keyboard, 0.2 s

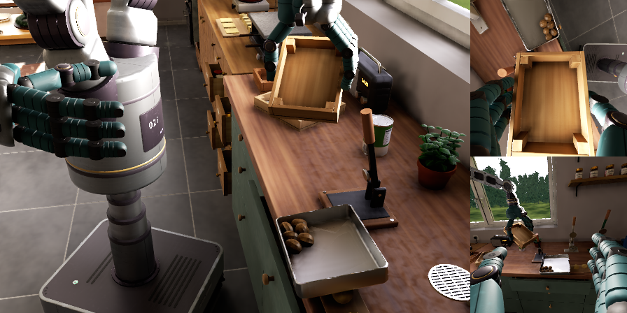R -230 347 750, 96 7 26, 26 6 -96, 202, tips 0 -119 232, 37 116 235, 0 116 235, -37 116 235. L 193 455 1121, 10 99 1, -94 9 32, 167, tips 0 102 232, 37 -93 235, 0 -93 235, -37 -92 235. Camera 845, 0 53 85, 100 0 0

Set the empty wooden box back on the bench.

L> d2 f2 w23 k5 q6 j1 x15
